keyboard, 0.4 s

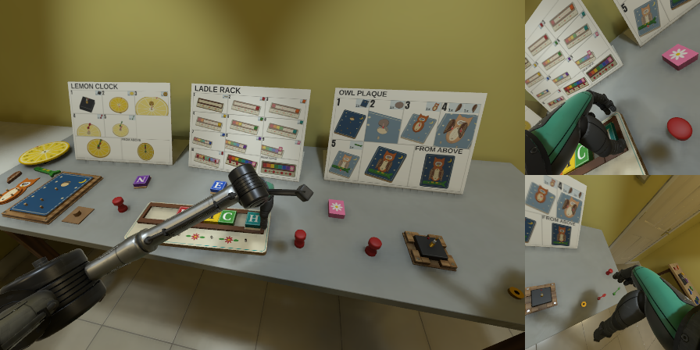R 474 224 183, 0 100 -1, 84 1 54, 96, tips 15 -12 123, 21 106 124, 4 106 125, -13 107 122, -28 104 102. L -3 453 384, 0 100 -1, -13 0 -99, 57, tips 15 -11 124, 23 -82 126, 7 -84 125, -10 -40 65, -22 -39 59. Base. Head 11 32. Camera 494, -2 63 77, 100 3 0

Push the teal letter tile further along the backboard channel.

L> a26 f2 w24 ring 0 0 1
